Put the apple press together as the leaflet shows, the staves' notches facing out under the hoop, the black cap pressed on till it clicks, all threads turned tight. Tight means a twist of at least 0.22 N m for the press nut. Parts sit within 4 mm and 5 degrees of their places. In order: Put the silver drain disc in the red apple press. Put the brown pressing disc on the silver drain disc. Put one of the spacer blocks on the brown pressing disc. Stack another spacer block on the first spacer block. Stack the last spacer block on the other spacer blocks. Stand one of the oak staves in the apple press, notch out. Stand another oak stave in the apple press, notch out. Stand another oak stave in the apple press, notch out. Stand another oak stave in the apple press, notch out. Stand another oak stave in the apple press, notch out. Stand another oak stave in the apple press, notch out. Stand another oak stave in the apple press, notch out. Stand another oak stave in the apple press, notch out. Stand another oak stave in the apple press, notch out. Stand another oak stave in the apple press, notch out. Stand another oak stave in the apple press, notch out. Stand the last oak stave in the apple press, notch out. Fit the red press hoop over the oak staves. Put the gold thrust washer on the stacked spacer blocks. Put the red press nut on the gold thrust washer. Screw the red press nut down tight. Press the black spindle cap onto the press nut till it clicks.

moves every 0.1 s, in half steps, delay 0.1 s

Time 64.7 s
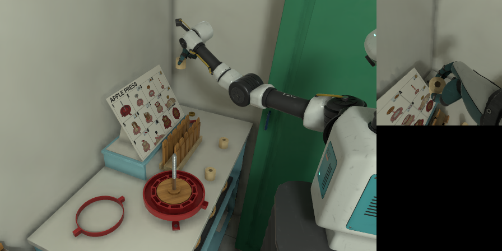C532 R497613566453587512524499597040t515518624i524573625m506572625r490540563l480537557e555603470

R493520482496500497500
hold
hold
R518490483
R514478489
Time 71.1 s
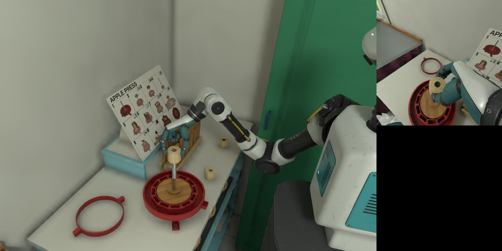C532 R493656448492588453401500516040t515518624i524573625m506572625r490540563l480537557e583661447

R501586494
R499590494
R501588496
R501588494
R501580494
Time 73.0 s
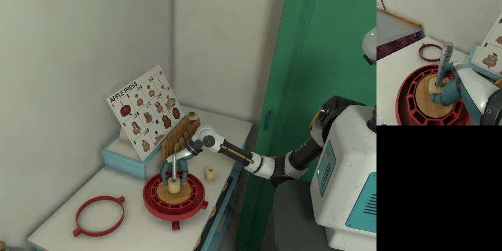C532 R493690448492588453401500517045t514515624i524576625m507575625r490540563l480537557e594669437

Rt501493500m500509500l499502502
Rt501497500i500505500
Rr500500501
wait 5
R501500496
hold
R501494496
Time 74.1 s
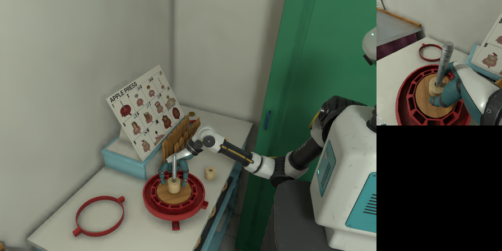C532 R493690448492588453401500517063t515508624i524585625m507585625r490540565l479539559e594669437

R502476498
R504458509
R512450533
R528462554500498500500
R556496566500494500500
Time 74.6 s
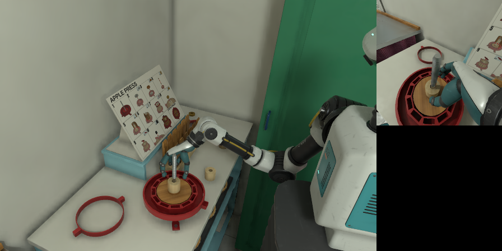C532 R495681455492588454401500516063t515508624i524585625m507585625r490540565l479539559e596665447

R580530569500490500500
R592548569500488500500
R595550568500488500500
R595550568500488500500
R591548565502488500500
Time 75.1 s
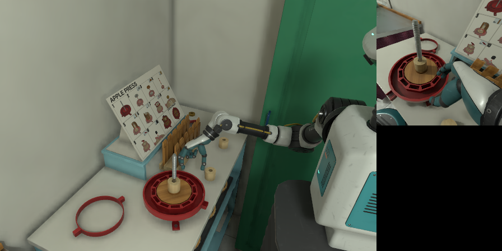C532 R516691473497588453400500506063t515508624i524585625m507585625r490540565l479539559e620647470

R584544561502490500500
R575538554502492500500
R557526540500494500500
R538516524500496498500
R521506508
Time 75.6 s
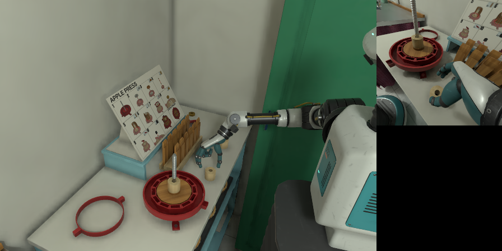C532 R531700485500588453400500500063t515508624i524585625m507585625r490540565l479539559e628633478

R510502500
R505498497502500500500
hold
hold
R504520499
R504542499
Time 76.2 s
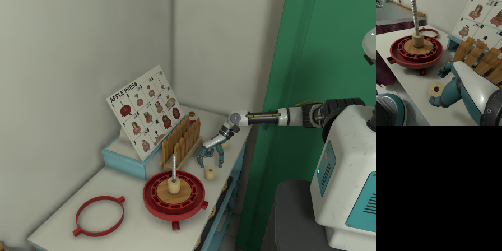C532 R532700486500588453400500499063t515508624i524585625m507585625r490540565l479539559e628633478

R505552497
R503542496500500500500
R503524496
R505510497
R505500497
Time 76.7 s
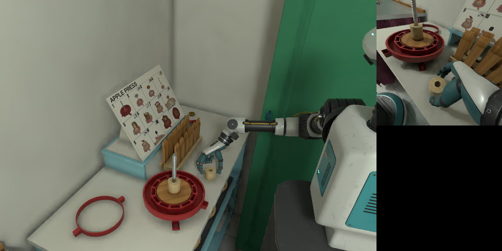C532 R532710486500588452400500499063t515508624i524585625m507585625r490540565l479539559e625642473

hold
hold
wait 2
R504498501
R505498503
hold
